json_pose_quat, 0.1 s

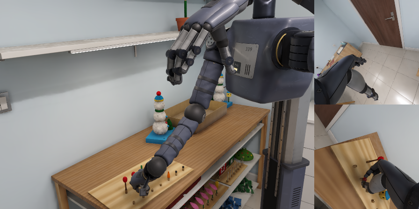R 481 -155 794, -26 -27 -93, 71 -71 1, 3, tips 15 34 124, 16 59 125, 7 45 62, -10 42 57, -22 42 51. L 471 351 1398, 0 0 -100, -100 0 0, 96, tips 15 12 123, 21 -106 124, 4 -106 125, -13 -107 122, -28 -104 102. Camera 694 764 1489, -29 -91 -30, -95 32 -5
{"right": {"position": [0.481, -0.155, 0.794], "rotation": [0.075, 0.908, 0.374, -0.175], "gripper": 0.003, "thumb": [0.015, 0.034, 0.124], "index": [0.016, 0.059, 0.125], "middle": [0.007, 0.045, 0.062], "ring": [-0.010, 0.042, 0.057], "little": [-0.022, 0.042, 0.051]}, "left": {"position": [0.471, 0.351, 1.398], "rotation": [0.000, 0.707, -0.707, 0.000], "gripper": 0.096, "thumb": [0.015, 0.012, 0.123], "index": [0.021, -0.106, 0.124], "middle": [0.004, -0.106, 0.125], "ring": [-0.013, -0.107, 0.122], "little": [-0.028, -0.104, 0.102]}}

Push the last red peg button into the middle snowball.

{"right": {"position": [0.478, -0.158, 0.815], "rotation": [0.075, 0.910, 0.370, -0.172], "gripper": 0.000, "thumb": [0.016, 0.042, 0.122], "index": [0.017, 0.051, 0.123], "middle": [0.007, 0.045, 0.063], "ring": [-0.010, 0.043, 0.056], "little": [-0.021, 0.042, 0.051]}}
